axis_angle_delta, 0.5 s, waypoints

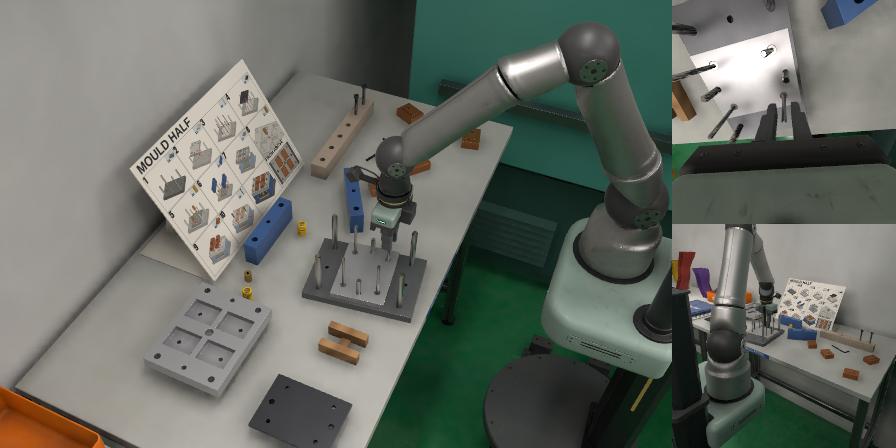R 468 206 951, 0 0 -100, 0 -100 0, 18. Base. Camera 158 1128 1991, 30 -63 -72, -91 -42 0

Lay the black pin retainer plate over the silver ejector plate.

position: 0.0 0.0 3.0; rotation: 0.77 0.63 0.14 0.6; gripper: 2.0
base: 0.0 0.1 0.0
